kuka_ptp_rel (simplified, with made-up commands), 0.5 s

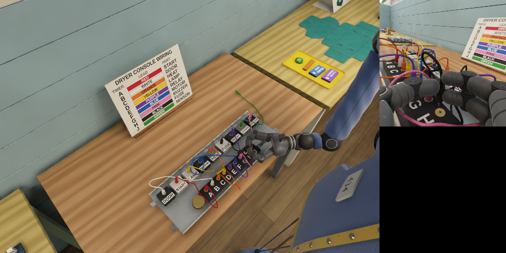R joints 0 76 -87 111 63 23 133, 394 -389 84, 83 55 -7, 55 -83 8, 3, tips 0 -16 159, 15 7 159, -15 11 160. Torso joints 895. Base. Camera 307 243 1031, 31 -52 -80, -87 -49 -2

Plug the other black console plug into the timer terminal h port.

PTP_REL {A1 -0.26, A2 0.07, A3 0.00, A4 -0.48, A5 0.39, A6 0.38, A7 0.47}
GRIP(0.0)
